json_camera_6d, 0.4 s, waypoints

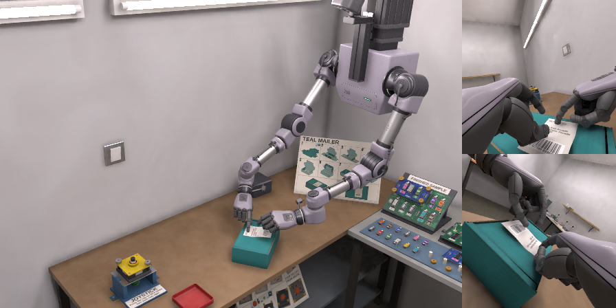R 65 308 1936, -5 99 12, -8 12 -99, 0, tips 32 78 95, 26 110 121, 5 40 64, -11 38 59, -27 36 54. L 129 294 1841, -72 53 46, 67 32 67, 9, tips 15 -29 124, 22 -64 125, 5 -44 74, -11 -40 66, -27 -38 59. Base. Camera 1119, 2 -91 -40
{"right": {"position": [0.065, 0.308, 1.936], "rotation": [0.995, 0.055, -0.078, -0.084, 0.120, -0.989], "gripper": 0.000, "thumb": [0.032, 0.078, 0.095], "index": [0.026, 0.110, 0.121], "middle": [0.005, 0.040, 0.064], "ring": [-0.011, 0.038, 0.059], "little": [-0.027, 0.036, 0.054]}, "left": {"position": [0.129, 0.294, 1.841], "rotation": [-0.206, -0.789, 0.579, 0.668, 0.319, 0.672], "gripper": 0.009, "thumb": [0.015, -0.029, 0.124], "index": [0.022, -0.064, 0.125], "middle": [0.005, -0.044, 0.074], "ring": [-0.011, -0.040, 0.066], "little": [-0.027, -0.038, 0.059]}, "base": [0.000, 0.000, 0.000]}

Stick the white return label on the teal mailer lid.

{"right": {"position": [0.068, 0.315, 1.947], "rotation": [0.995, 0.059, -0.083, -0.092, 0.168, -0.981], "gripper": 0.000, "thumb": [0.032, 0.078, 0.095], "index": [0.024, 0.088, 0.127], "middle": [0.005, 0.040, 0.064], "ring": [-0.012, 0.037, 0.060], "little": [-0.027, 0.036, 0.054]}, "left": {"position": [0.110, 0.310, 1.855], "rotation": [-0.207, -0.789, 0.579, 0.669, 0.318, 0.672], "gripper": 0.009, "thumb": [0.014, -0.030, 0.124], "index": [0.022, -0.064, 0.125], "middle": [0.005, -0.044, 0.074], "ring": [-0.012, -0.040, 0.065], "little": [-0.027, -0.038, 0.059]}, "base": [0.000, 0.000, 0.000]}
